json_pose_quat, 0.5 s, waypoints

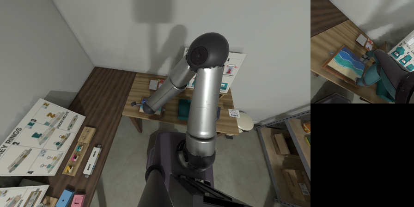R 352 257 939, 2 0 -100, 100 5 2, 60, tips 15 9 124, 23 84 125, 6 84 125, -10 41 66, -22 40 59. Base. Camera 5 166 1633, 47 8 -88, 18 -98 0
{"arm": {"position": [0.352, 0.257, 0.939], "rotation": [0.006, 0.689, 0.725, 0.005], "gripper": 0.060, "thumb": [0.015, 0.009, 0.124], "index": [0.023, 0.084, 0.125], "middle": [0.006, 0.084, 0.125], "ring": [-0.010, 0.041, 0.066], "little": [-0.022, 0.040, 0.059]}, "base": [0.000, 0.000, 0.000]}

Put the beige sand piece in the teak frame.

{"arm": {"position": [0.353, 0.258, 0.945], "rotation": [0.001, 0.689, 0.725, -0.002], "gripper": 0.061, "ring": [-0.010, 0.040, 0.066], "little": [-0.021, 0.040, 0.059]}}
